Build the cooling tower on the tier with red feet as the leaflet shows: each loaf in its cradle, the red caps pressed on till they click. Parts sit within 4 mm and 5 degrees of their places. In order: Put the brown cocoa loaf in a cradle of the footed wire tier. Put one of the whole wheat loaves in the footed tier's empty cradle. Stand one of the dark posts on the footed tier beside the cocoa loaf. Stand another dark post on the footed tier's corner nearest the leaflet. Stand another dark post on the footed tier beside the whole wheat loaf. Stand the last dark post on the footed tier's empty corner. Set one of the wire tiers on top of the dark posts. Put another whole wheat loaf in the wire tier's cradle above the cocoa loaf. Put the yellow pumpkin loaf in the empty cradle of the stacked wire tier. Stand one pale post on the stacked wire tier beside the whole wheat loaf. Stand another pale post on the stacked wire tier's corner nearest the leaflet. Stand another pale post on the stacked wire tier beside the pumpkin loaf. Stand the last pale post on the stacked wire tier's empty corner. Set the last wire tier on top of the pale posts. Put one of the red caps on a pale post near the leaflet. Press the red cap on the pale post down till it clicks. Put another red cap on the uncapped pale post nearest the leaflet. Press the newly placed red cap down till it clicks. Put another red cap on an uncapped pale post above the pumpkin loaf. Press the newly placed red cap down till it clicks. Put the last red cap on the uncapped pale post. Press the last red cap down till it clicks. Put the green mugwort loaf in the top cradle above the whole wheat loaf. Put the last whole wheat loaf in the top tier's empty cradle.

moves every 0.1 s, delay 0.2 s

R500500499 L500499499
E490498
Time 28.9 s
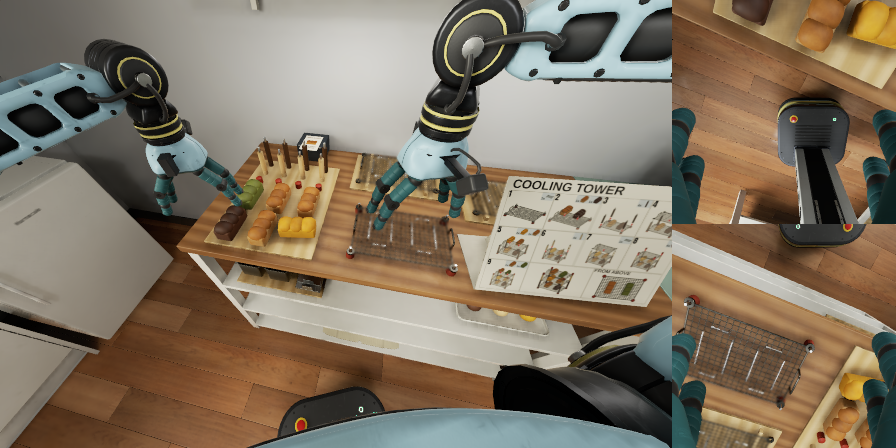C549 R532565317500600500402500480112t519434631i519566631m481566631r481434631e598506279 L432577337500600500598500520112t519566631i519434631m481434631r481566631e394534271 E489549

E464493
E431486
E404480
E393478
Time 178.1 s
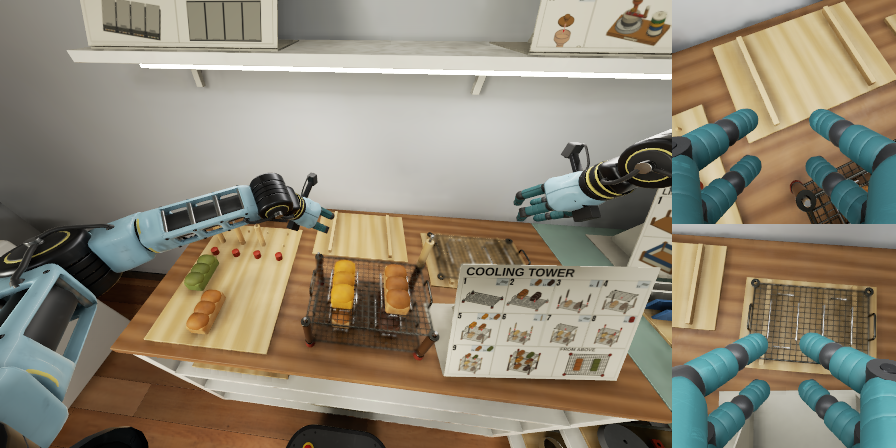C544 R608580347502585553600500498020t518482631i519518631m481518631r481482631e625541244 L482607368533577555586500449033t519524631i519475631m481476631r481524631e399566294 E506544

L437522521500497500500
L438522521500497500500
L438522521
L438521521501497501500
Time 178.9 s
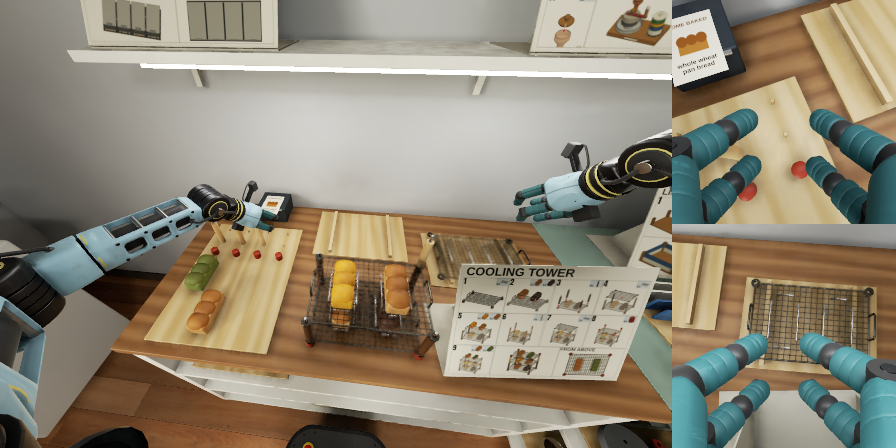C544 R608580347502585553600500498020t518482631i519518631m481518631r481482631e625541244 L440622383529577557589500455033t519524631i519475631m481476631r481524631e390568284 E506544

L478507507500498500500
L487504503
L494502501
hold
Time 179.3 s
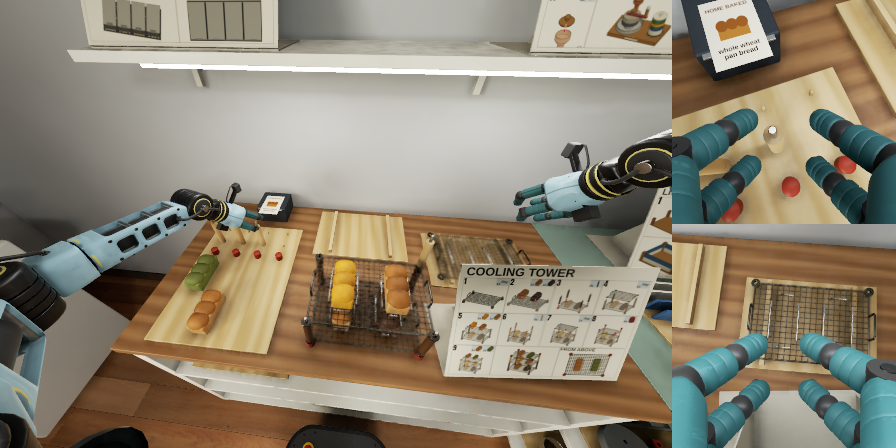C544 R608580347502585553600499498020t518482631i519518631m481518631r481482631e625541244 L429626387529577557590499456033t519524631i519475631m481476631r481524631e390569284 E506544

hold
L500499499
hold
hold
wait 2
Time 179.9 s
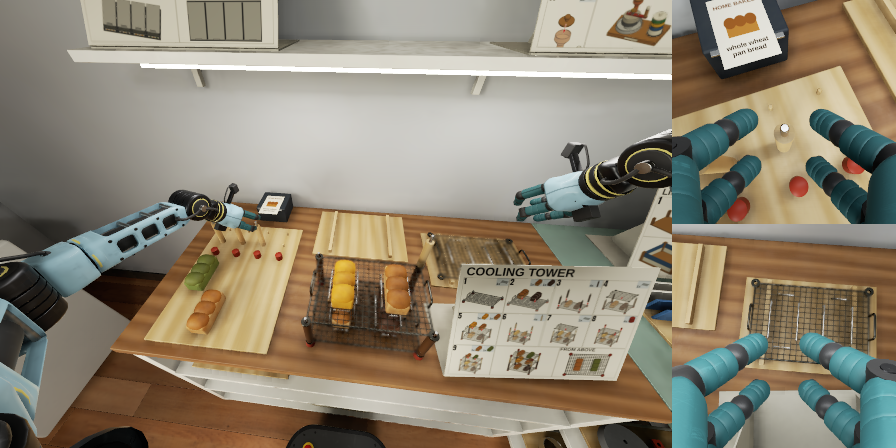C544 R608580347502585553600499498020t518482631i519518631m481518631r481482631e625541244 L428626388528577558590500457033t519524631i519475631m481476631r481524631e390569284 E506544

L501499498
hold
hold
L500499499
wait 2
L500517499
L500535499
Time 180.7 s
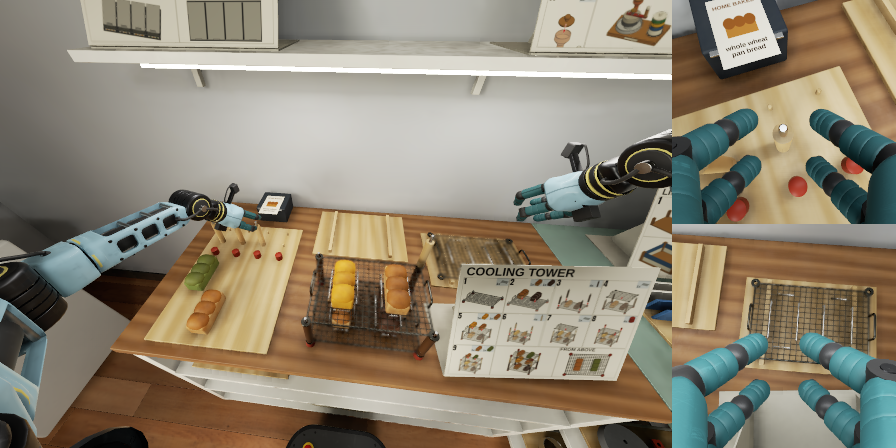C544 R608580347502585553600499498020t518482631i519518631m481518631r481482631e625541244 L428626388528577558590500457033t519524631i519475631m481476631r481524631e390569284 E506544

L500548499
L499548499
L499539499
L500528498
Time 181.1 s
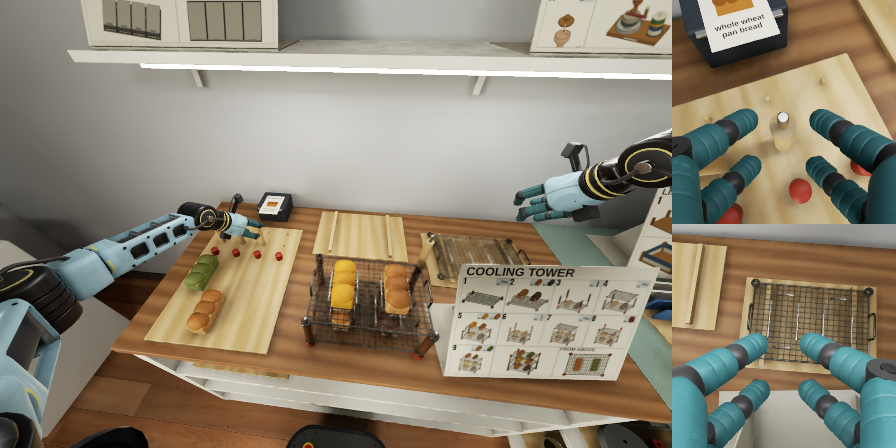C544 R608580347502585553600499498020t518482631i519518631m481518631r481482631e625541244 L428640388528577557590499456033t519524631i519475631m481476631r481524631e393574285 E506544

L500515498
L500506498
hold
hold
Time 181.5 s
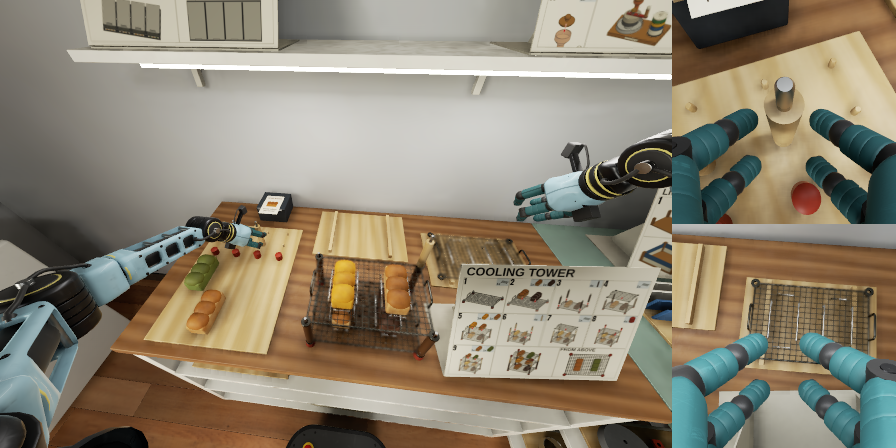C544 R608580347502585553600499498020t518482631i519518631m481518631r481482631e625541244 L428647388528577558590500457033t519524631i519475631m481476631r481524631e396577286 E506544

hold
Lt500495500i500506500m500506500r500495500
Lt500497500i500502500m500503500r500499500
Lt500494499i500510498m500510498r500491498
Lt500496500i500505500m500505500r500496500
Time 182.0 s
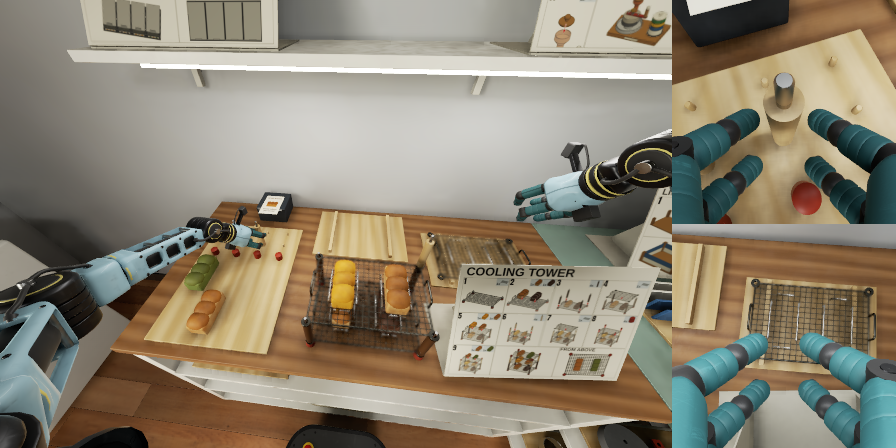C544 R608580347502585553600499498020t518482631i519518631m481518631r481482631e625541244 L428648388528577558590500457027t519521631i519478631m481479631r481521631e396577286 E506544

Lt500496500m500505500
Lt500497501i500503501m500503501r500498501
Lt500496500i500504500m500503500r500497500
Lt500501500i500499500r500496501
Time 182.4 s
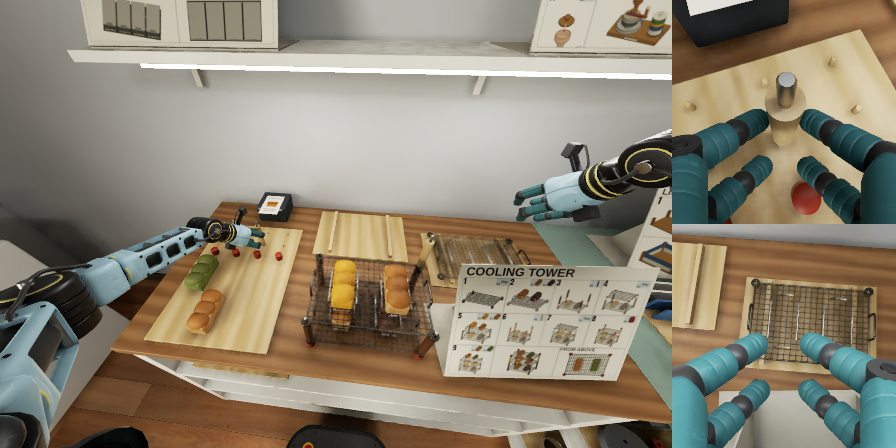C544 R608580347502585553600499498020t518482631i519518631m481518631r481482631e625541244 L428648388528577558590500457018t519517631i519483631m481485631r481517631e396577286 E506544

Lt500497499i500505498m500504499r500497499
Lt500491497i500514495m500512495r500490496
Lt500486494i500522490m500519490r500483491
Lt500485493i500523489m500518490r500483491
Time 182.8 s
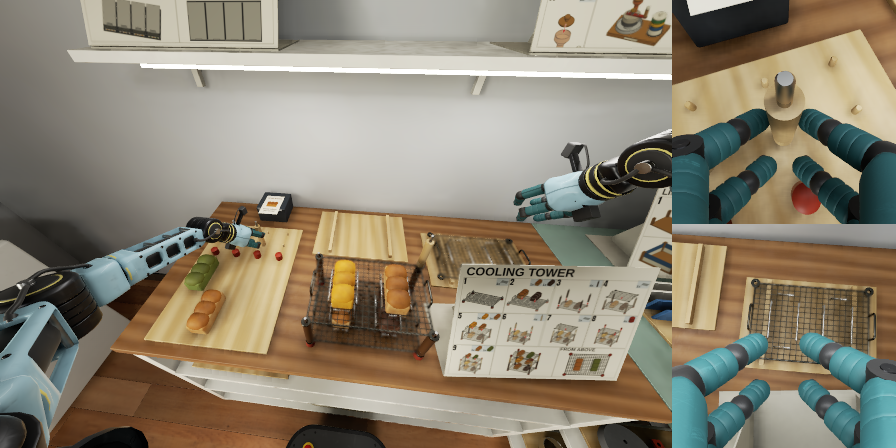C544 R608580347502585553600500498020t518482631i519518631m481518631r481482631e625541244 L428648388528577558590500457015t519516631i519484631m481490630r481512630e396577286 E506544

L500497499t500485494i500523490m500512494r500488494
L500486499t500486495
L500471499i500523489m500512494r500488494
L503453497
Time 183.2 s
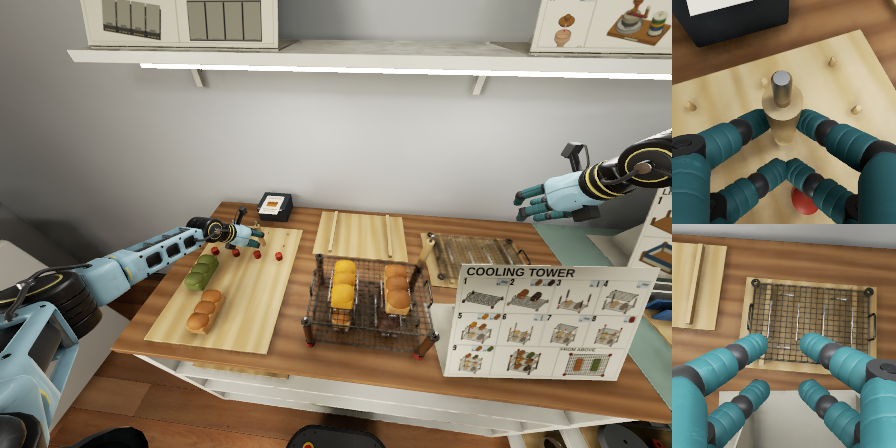C544 R608580347502585553600499498020t518482631i519518631m481518631r481482631e625541244 L428647388528577558590500457014t519514630i519484631m481496627r481507627e395577286 E506544

L509442495
L520440491500501500500t500487495i500521491m500510495r500489496
L532445487500502500500r500490496e492479499
L544456483500504500500t500488495i500520491m500509495
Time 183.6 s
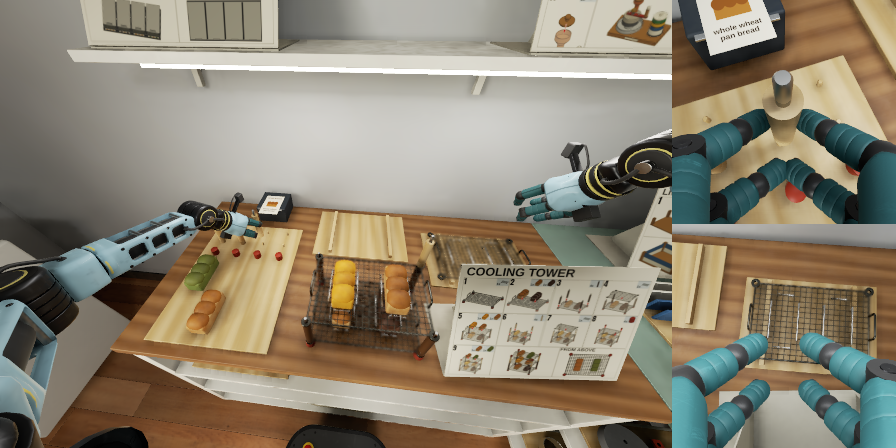C544 R608580347502585553600499498020t518482631i519518631m481518631r481482631e625541244 L431629387528577558590500457014t519514631i519484631m481496627r481507628e391570284 E506544

L553467479500505500500m500509496r500491496
L558476476500505500500t500489496i500519492m500508496
L561482474500505499500r500492496
L561485472500505499500
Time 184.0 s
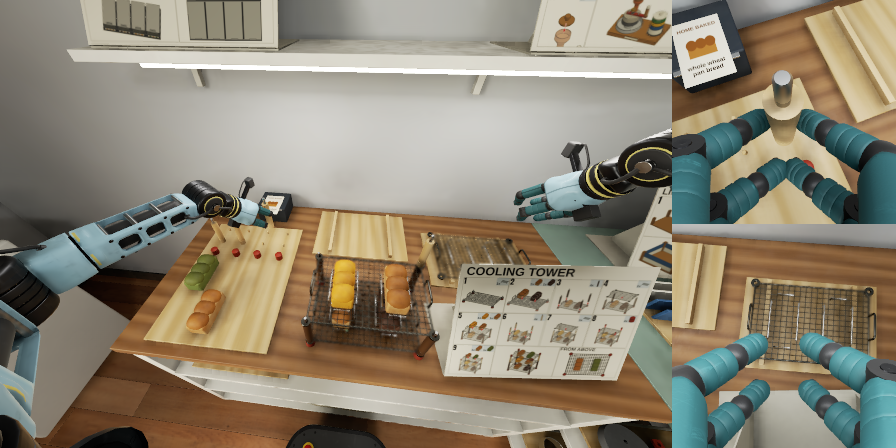C544 R608580347502585553600500498020t518482631i519518631m481518631r481482631e625541244 L448616380530577557588501452014t519514631i519484631m481496628r481507628e390565285 E506544

L561486471500505499500i500518492m500508496
L559486469500504500500
L559486468500504500500
L558486466500504500500
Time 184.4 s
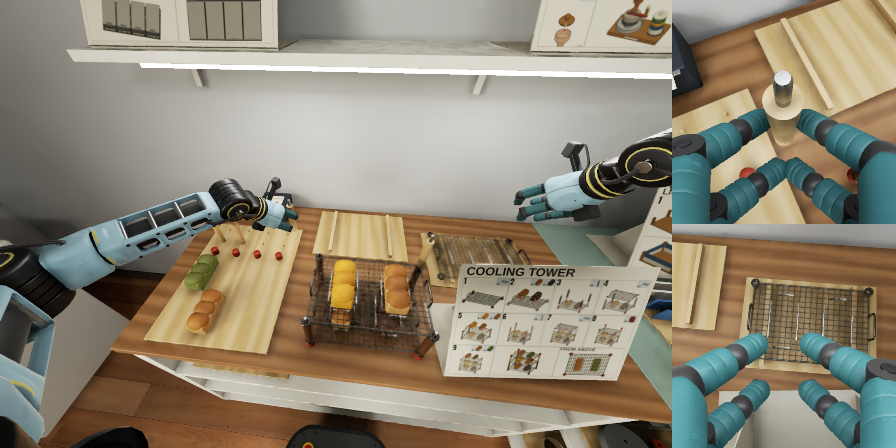C544 R608580347502585553600499498020t518482631i519518631m481518631r481482631e625541244 L469611371533576555585500448014t519515631i519484631m481496628r481507628e394566289 E506544

L556486464500505499500e522500518
L555486463500505499500t500490496i500518493m500507497r500493497e525499519
L554486461500505500500e526499519
L553486460500505500500e531500520
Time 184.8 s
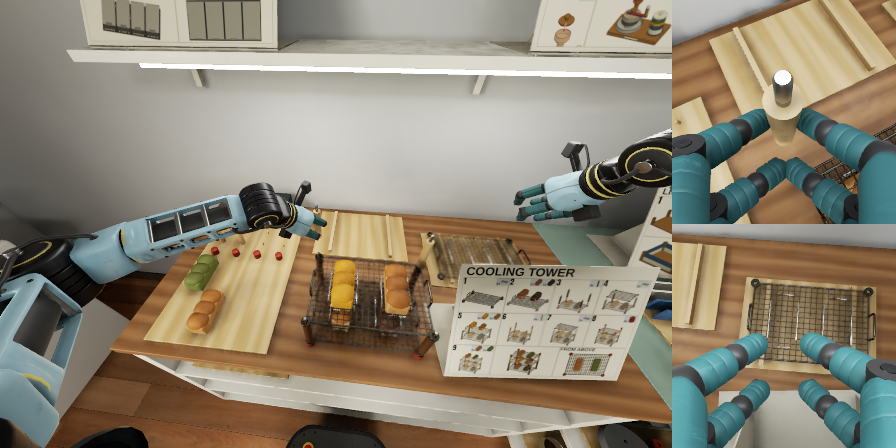C544 R608580347502585553600499498020t518482631i519518631m481518631r481482631e625541244 L489607359536576553583500444014t519515631i519484631m481495628r481507628e400567295 E506544

L552486458500505500500
L550486457500504500500i500517493
L549486455499504499500
L548486454499505499500
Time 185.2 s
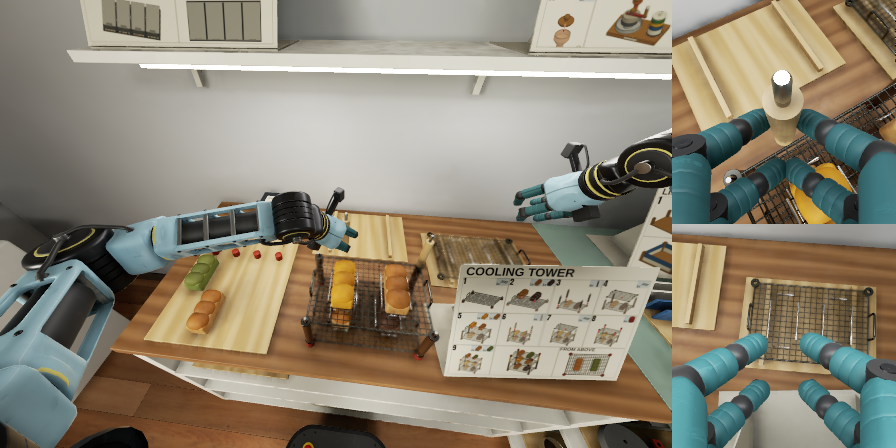C544 R608580347502585553600499498020t518482631i519518631m481518631r481482631e624541244 L507602345539577552580501439014t519515631i519484631m481495628r481507628e411567301 E506544

L547486453500505499500
L545486452500505500500
L544485451500505500500
L543485450500505500500
